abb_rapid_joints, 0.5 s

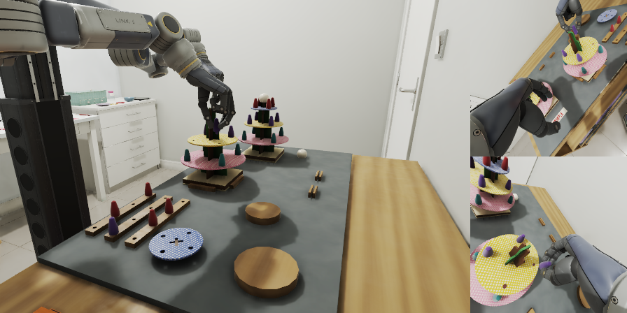R joints 19 92 -88 96 63 -68 53, 497 42 191, 0 0 -100, 87 49 0, 10, tips 15 35 125, 24 61 125, 6 59 125, -10 40 64, -22 39 57. L joints 107 82 -72 130 93 -72 3, 335 310 221, 0 0 -100, -94 33 0, 52, tips 15 -13 125, 23 -80 126, 6 -81 126, -10 -40 66, -21 -39 60. Torso joints 562. Base. Camera 822 -595 326, -38 88 -30, 92 39 0
T_ROB_R: MoveAbsJ [18.6,91.6,-88.1,96.2,62.7,-67.9,53.3], vmax, fine, tool0;
T_ROB_R: g_MoveTo 10.1;
T_ROB_R: Set_thumb [14.8,34.6,124.6];
T_ROB_R: Set_index [23.6,60.6,125.4];
T_ROB_R: Set_middle [6.5,58.7,125.5];
T_ROB_R: Set_ring [-9.8,39.9,63.7];
T_ROB_R: Set_little [-21.5,39.3,57.3];
T_ROB_L: MoveAbsJ [106.8,81.5,-72.1,130.0,92.9,-72.3,3.2], vmax, fine, tool0;
T_ROB_L: g_MoveTo 52.0;
T_ROB_L: Set_thumb [14.7,-13.5,124.7];
T_ROB_L: Set_index [23.4,-80.4,125.5];
T_ROB_L: Set_middle [6.4,-80.6,125.6];
T_ROB_L: Set_ring [-9.6,-39.9,66.5];
T_ROB_L: Set_little [-20.9,-39.4,59.9];
Set_torso [562.3];
Set_base [0.0,0.0,0.0];

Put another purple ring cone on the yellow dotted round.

T_ROB_R: MoveAbsJ [16.1,89.3,-89.6,94.2,60.0,-66.7,54.2], vmax, fine, tool0;
T_ROB_R: g_MoveTo 0.0;
T_ROB_R: Set_thumb [15.4,39.0,123.4];
T_ROB_R: Set_index [23.2,58.8,124.9];
T_ROB_R: Set_middle [6.4,57.4,124.7];
T_ROB_R: Set_ring [-9.9,40.0,63.7];
T_ROB_R: Set_little [-21.0,39.3,57.8];
T_ROB_L: MoveAbsJ [107.0,81.3,-72.4,130.1,92.6,-72.1,3.1], vmax, fine, tool0;
T_ROB_L: g_MoveTo 52.2;
T_ROB_L: Set_thumb [14.9,-13.7,124.7];
T_ROB_L: Set_index [23.4,-80.5,125.5];
T_ROB_L: Set_middle [6.3,-80.8,125.7];
T_ROB_L: Set_ring [-9.6,-39.9,66.6];
T_ROB_L: Set_little [-20.6,-39.4,60.0];
Set_base [0.0,0.1,0.0];
